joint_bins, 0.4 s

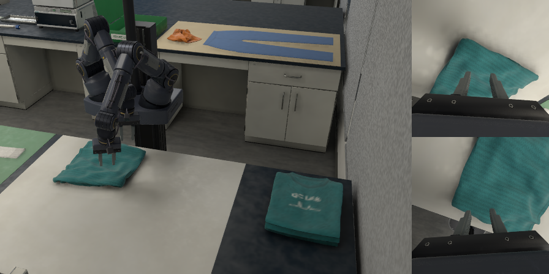R joints -56 57 -10 99 -17 39 32, 354 115 111, 10 -5 -99, 51 -86 9, 38. L joints -21 59 -28 74 16 59 27, 557 117 110, -10 -16 -98, 51 -86 9, 40. Torso joints 572. Base. Camera 1819 888 1128, -82 -22 -53, -26 96 0

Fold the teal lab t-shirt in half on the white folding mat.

167 101 144 164 112 116 64 89 105 148 119 104 140 142 201 92 128 128 128 128
